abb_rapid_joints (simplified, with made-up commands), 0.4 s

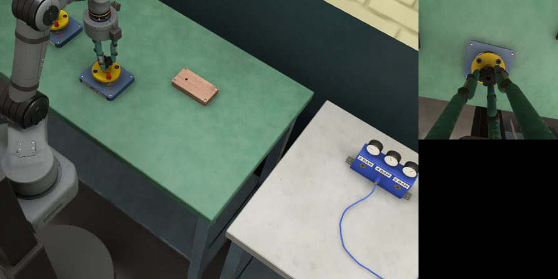R joints -48 44 17 104 -20 70 109, 499 142 99, 0 0 -100, 83 -55 0, 37. Torso joints 691. Base. Camera -292 -707 1401, 49 26 -83, 59 -80 9
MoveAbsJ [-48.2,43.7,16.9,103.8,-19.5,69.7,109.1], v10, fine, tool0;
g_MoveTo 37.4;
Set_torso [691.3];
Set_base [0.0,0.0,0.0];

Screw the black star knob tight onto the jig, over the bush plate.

MoveAbsJ [-51.8,49.0,18.7,101.4,-19.3,71.0,143.6], v60, fine, tool0;
g_MoveTo 53.6;
Set_base [0.0,0.1,0.0];
